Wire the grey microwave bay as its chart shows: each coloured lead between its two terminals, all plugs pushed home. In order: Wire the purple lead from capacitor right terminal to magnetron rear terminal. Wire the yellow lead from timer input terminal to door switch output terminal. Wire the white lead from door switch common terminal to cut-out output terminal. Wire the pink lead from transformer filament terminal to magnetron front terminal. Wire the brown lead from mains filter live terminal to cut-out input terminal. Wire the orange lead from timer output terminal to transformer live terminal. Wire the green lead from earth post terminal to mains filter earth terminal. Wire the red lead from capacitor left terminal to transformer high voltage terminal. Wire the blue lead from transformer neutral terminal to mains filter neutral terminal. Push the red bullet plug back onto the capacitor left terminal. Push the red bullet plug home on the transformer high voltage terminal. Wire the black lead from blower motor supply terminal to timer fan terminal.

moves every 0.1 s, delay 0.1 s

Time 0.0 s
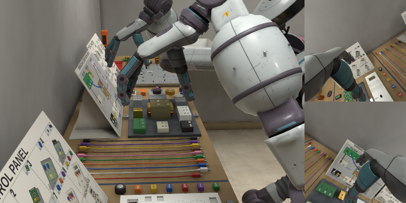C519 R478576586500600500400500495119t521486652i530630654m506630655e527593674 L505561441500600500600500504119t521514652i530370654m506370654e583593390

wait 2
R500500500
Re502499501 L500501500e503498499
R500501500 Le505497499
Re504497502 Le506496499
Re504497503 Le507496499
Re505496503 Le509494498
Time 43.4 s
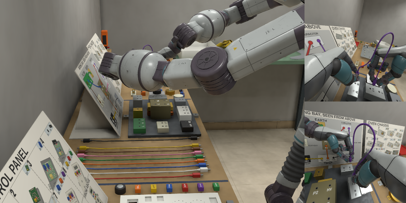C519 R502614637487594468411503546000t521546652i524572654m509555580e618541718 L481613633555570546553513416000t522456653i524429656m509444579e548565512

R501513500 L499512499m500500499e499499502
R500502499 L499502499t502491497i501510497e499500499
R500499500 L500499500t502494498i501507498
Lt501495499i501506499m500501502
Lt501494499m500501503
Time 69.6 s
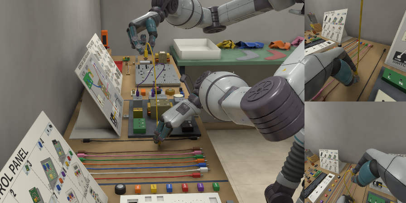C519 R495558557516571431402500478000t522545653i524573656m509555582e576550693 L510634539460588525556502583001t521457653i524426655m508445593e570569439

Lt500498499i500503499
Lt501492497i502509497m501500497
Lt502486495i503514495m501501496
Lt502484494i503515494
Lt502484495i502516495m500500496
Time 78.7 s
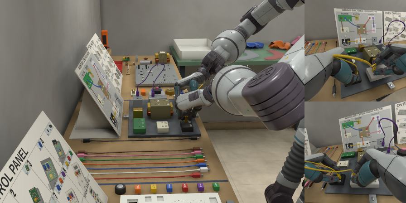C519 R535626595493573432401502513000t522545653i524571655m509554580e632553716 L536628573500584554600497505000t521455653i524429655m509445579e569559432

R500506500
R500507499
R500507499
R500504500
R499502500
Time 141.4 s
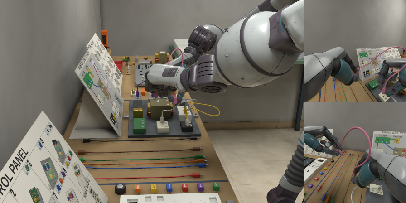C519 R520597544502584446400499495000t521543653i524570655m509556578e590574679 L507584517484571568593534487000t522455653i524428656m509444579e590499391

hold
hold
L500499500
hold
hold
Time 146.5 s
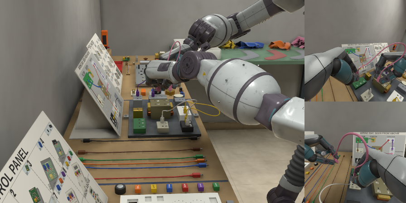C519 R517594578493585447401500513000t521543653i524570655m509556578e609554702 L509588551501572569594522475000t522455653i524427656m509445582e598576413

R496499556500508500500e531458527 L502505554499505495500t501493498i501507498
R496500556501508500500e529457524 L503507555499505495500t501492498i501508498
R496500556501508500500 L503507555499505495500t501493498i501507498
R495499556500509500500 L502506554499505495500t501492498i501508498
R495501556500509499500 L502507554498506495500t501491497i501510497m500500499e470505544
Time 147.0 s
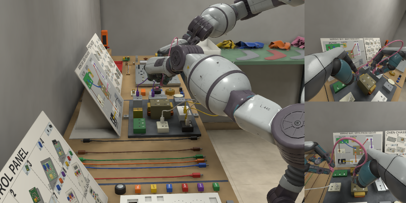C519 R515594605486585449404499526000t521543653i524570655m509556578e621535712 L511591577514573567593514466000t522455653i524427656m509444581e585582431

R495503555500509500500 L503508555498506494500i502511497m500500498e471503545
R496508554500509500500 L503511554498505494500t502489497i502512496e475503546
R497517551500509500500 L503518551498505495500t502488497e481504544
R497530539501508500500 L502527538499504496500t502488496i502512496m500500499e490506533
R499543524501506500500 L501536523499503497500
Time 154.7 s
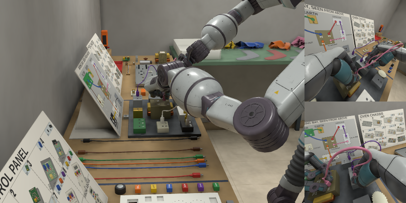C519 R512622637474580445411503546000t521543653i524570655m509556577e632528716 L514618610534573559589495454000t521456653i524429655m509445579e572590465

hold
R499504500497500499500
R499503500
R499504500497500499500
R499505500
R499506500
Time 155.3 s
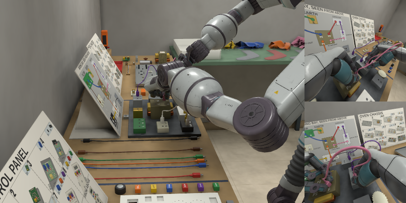C519 R512622637474579444411503546000t520543653i524570655m509556577e632528716 L514618610534573559589495454000t521456653i524430655m509445579e572590465

R499507500
R499510499
R499511499
R500509499
R500506500
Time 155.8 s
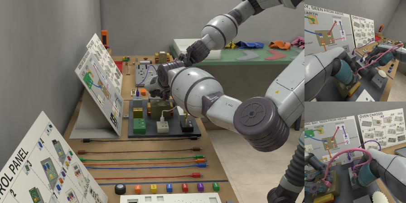C519 R512622637473579445411502546000t521543653i524570655m509555577e632528716 L514618610534573559589495454000t521456653i524429655m509445579e572590465

R499505500 L499502501
hold
hold
hold
R499503500499500499500t502514496i502486495m500500502
R500501500500500500500t501507498i501494498m500499505
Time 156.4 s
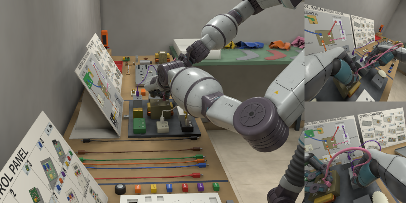C519 R512622637474579444411503546000t521543653i524570655m509555577e632528716 L514618610534573559589495454000t521456653i524429655m509445579e572590465

Rt501499500i500504500m500499512
R499501500t501496501i499507500m500500510
Rt501495501i499507500m500501509
R499502500m500501506
R500500501t500499500i500501500m499501506
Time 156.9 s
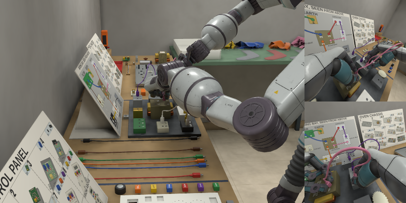C519 R511622637473579445411502546006t521539654i523578655m509554589e632528716 L514618611534573559589495454000t521456653i524430655m509445579e572590465

R500499501m499501507
R500499501m499502506
Rm500500501
Rm500500498
hold
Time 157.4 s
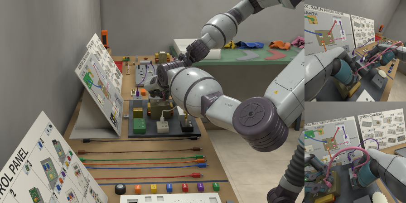C519 R512621637474579444411503546007t521539653i524577655m508555596e632527716 L514618611534573559589495454000t521456653i524430655m509445579e572590465

Rm500499498
hold
hold
R501501500
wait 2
R500501501 Lt503484495i502516494m500499499
hold
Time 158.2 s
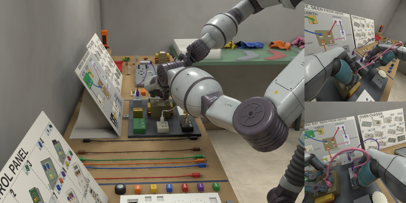C519 R512621637474579444411503546006t521539653i524577655m508554593e632527716 L514618611534573559589495454000t521456653i524430655m509445579e572590465

Rt500504500i500497500
Rt500506500i500495500
hold
Rt500501500i501495500
Rt500502500i500499500
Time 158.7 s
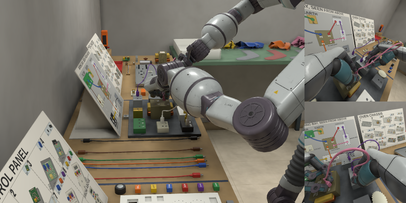C519 R512621637474579444411503546000t521543654i524573655m508554593e632527716 L514618611534573559589495454000t521456653i524430655m509444579e572590465

Rt500508498i501493498m500500498
Rt501515495i502486495m501499496
Rt502519494i503483494
Rm500500496
Rm500500496
Rm500500496
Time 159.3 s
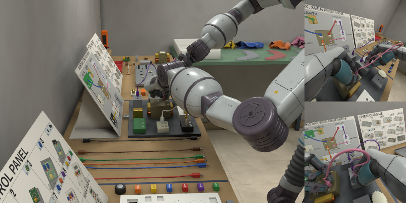C519 R512621637474579444411503546000t521545653i524571655m509554588e632527716 L514618611534573559589495454000t522456653i524430655m509444579e572590465

Rm500500496
hold
R500501500499500501500m500500496
R500502500499500502500
R501503500499500502500i503483494m500500497
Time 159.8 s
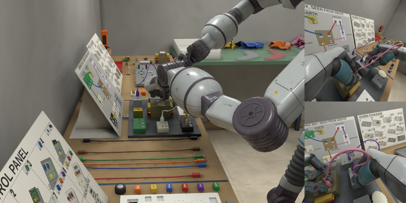C519 R512621637473578444411503546000t521545653i524571655m509554582e632527716 L514618611534573559589495454000t522456653i524430655m509444579e572590465

R501505500m500501498
R500506500
Rm500502498
R500507500
R499510499
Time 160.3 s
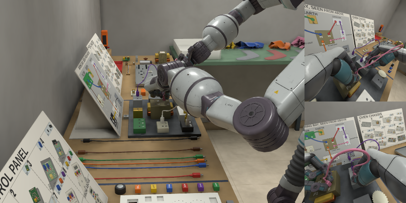C519 R512622637472577443411501546000t522545653i525571655m509556579e633528716 L514618611534573559589495454000t521456653i524430655m509444579e572590465

R500509499
R500505500
R500503500
hold
hold
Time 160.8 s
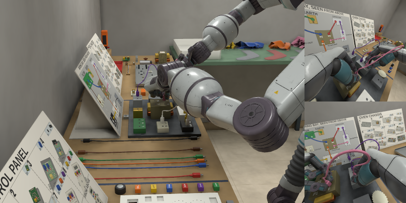C519 R512622637472577443411501546000t522545653i525571655m509556578e633527716 L514619611534573559589495454000t522456653i524430655m509444579e572590465

hold
Lt502488496i502512496
Rt501511496i501489496m500500502 Lt501496499i501504499
Rt500499499i499501499m500499509 Lt500501500i500499500
R500503500t499492500i498508500m500500509
R499503500t499490500i498509500m500500513 Lt500501500i500499500
Ri499508500m500501511 Lt500501500
Rt500496500i499503500m499502510 Lt500503500i499498500
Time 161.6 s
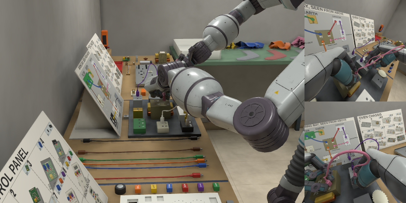C519 R513622637471578444412501547008t521537653i523579655m509553588e633528716 L514619610534573559589495454002t521458653i524427656m509444579e572590465

Rm499502506 Lt500506500i499493499m500502503
Ri500499500m500503504 Lt500507500i498491499m500501504
Ri500499500 Lt500504500i499494499m500501509
Rt500501500 Li500498500m500500505
Lm500503506
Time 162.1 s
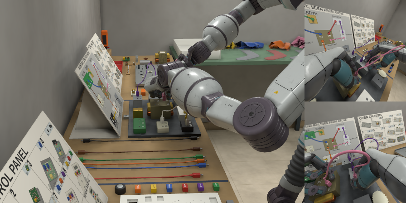C519 R512622637471578444411500546013t521535653i523581655m508555595e633528716 L514619610534573559589495454011t521464653i523419654m509445585e572590465

Rm500501500 Lm500502505
hold
hold
Rm500500499 Lm500499502
hold
L499502501m500499502
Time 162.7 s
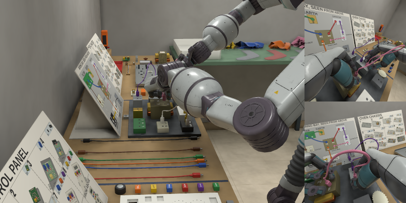C519 R512622637471578444411500546012t521536653i523580655m508555594e633528716 L514619611534573559589495454011t521464653i523419655m509447592e572590465

Lm500499501
Rm500499500 L499501500
hold
Rm500499499
hold
Rm501500499
Re504507499
Re508511499
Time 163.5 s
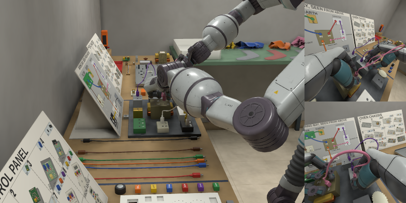C519 R512622637471578444411500546011t521536653i523580655m508555593e633528716 L514619611534573559589495454011t521464653i523419655m509446593e572590465

Re509514498
Rm500499499e510515498
Re511517497
Re512519496
Re513519496
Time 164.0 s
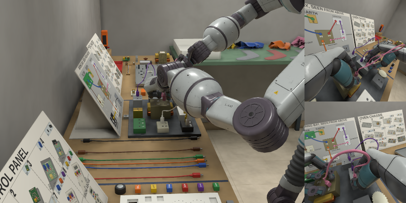C519 R512622637472578444411500546011t521536653i523580655m508554593e639535715 L514619611534573559589495454011t521464653i523419655m509446593e572590465

Re514521495
Re515524493
R501504499e516526492
Re516527491
Re516528490
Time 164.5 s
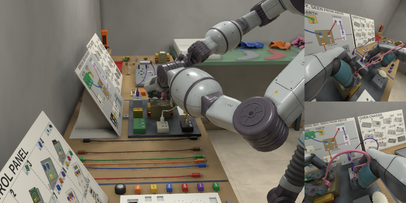C519 R512622637472578444411501546011t521536653i523580655m509554593e644544712 L514619611534573559589495454011t521464653i523419655m509446593e572590465

Re516529488 Le497498499
Re517531486
Re517532484
Re516534482
Re514534480
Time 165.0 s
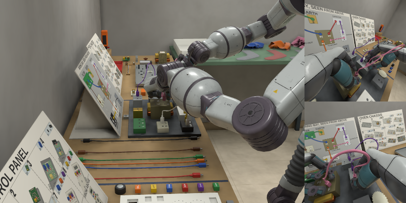C519 R512622637471578444411501546011t521536653i523580655m509554593e654562704 L514619611534573559589495454011t521464653i523419655m509446593e572589465

Rm500501500e515535478
R501504498498500499500e514537474
Re512537472
Re511537470
Rm500499500e510537468
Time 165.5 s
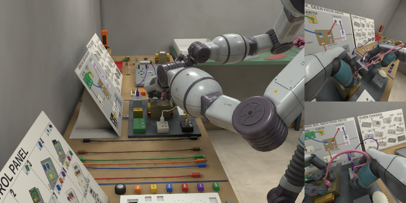C519 R512622637472578444411501546011t521536653i523580655m508555593e660577694 L514619611534573559589495454011t521464653i523419655m509446593e572589465

Re506526476
hold
hold
hold
R503493506m501500500 L498496497
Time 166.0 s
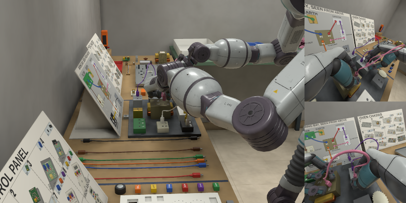C519 R512622637471578444411501546011t521536653i523580655m508554593e663587685 L514619611534573559589495454011t521464653i523419655m509446593e572589465

R507481514 L495490493
R511466523 L493483489
R514459527m499500500 L493481487
R513456526501498499500m499500500 L493481486
R508457519503495498500 L492482485
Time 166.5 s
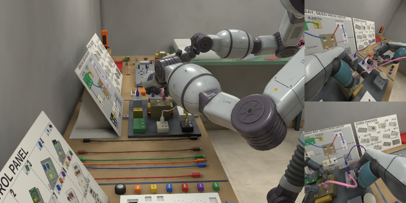C519 R517607647472577443411502546011t521536653i523580655m509554593e668573695 L511612606534573559589495455011t521464653i523419655m509446593e570586460

R497469499506490497500 L491481486
R486483480508486497500 L491481486
R480494470510485496500 L491482486
R480497468510485497500e448466520 L491482486
R483497471509486498500e452464517 L493484487500500500500
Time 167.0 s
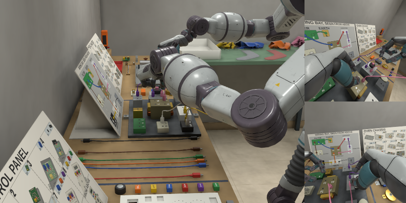C519 R513596641487586450404501527011t521536653i523580655m508554593e649555708 L506602598534573559589495455011t521464653i523419655m509446593e567580454

R487498475508488499500e460476509 L495487487500499500500
R488498477507489499500e467502497 L497489487
R487499475507489499500e469527485 L497490485500498500500
R484499472508487500500e467540477 L497492482499497501500
R482499468509486501500e463544471 L497493479499495501500
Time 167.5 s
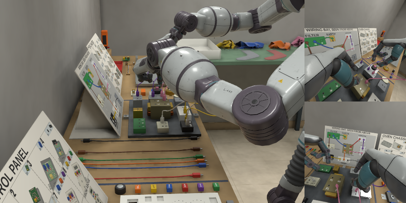C519 R507595630498592461400501508011t521536653i523580655m508554593e634554707 L504595592533574559590495456011t521464653i523419655m509446593e567578450

R482498465510485501500e458535471 L499494477499494501500
R482498463511485501500 L501496474499493501500
R481497464511484502500 L502498474499493501500e512497478
R482499464510484503500 L502500474499493500500
R482499464510484504500 L501499474499493500500
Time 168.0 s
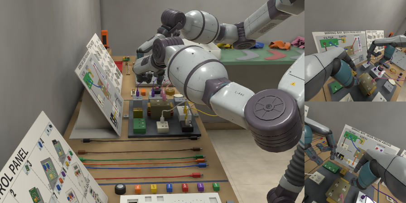C519 R497594610505598481403501477011t521536653i523580655m508554593e607571691 L503593578523575561595496468011t521464653i523419655m509446593e574577437

R482500464510485504500 L501499475498493501500
R482499465510485504500 L501498474498493501500
R483499464509484505500 L502499475498493500500
R483500464509484506500 L502499474499492500500
R484500465509485507500 L501499474499492501500
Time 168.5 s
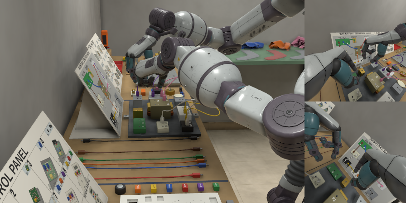C519 R487594592500600501414500450011t521536653i523580655m508554593e588574678 L503592564514577562598497482011t521464653i523419655m509446593e581577428

R484500466509485507500 L501499475498493501500
R484501465508484507500 L501498475498493501500
R483503465507484508500 L502499475498493500500e512495484
R484505466507484508500 L502499474498493500500e512494483
R485505467506485509500 L501498474498493501500e512495485
